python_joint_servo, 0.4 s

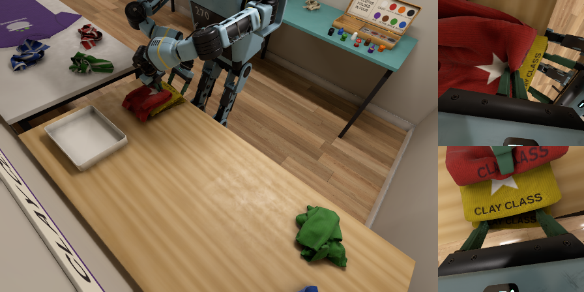R joints 84 6 -118 114 -152 92 -57, 335 1 36, 56 -2 -83, -2 -100 1, 96. L joints 99 3 -113 71 109 -72 -27, 424 -13 72, -30 -1 -95, -95 1 30, 6. Torso joints 484. Base. Camera 976 811 844, -51 -37 -78, -68 73 10
right.servo_j([1.471, 0.104, -2.065, 1.996, -2.646, 1.611, -0.986])
right.gripper.move(0.096)
left.servo_j([1.729, 0.045, -1.980, 1.239, 1.904, -1.264, -0.475])
left.gripper.move(0.006)
torso.move(0.484)
base.move(0.000, 0.000, 0.000)

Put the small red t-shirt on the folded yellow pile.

right.servo_j([1.480, 0.124, -2.087, 1.957, -2.696, 1.568, -0.985])
left.servo_j([1.717, 0.040, -1.968, 1.203, 1.926, -1.291, -0.508])
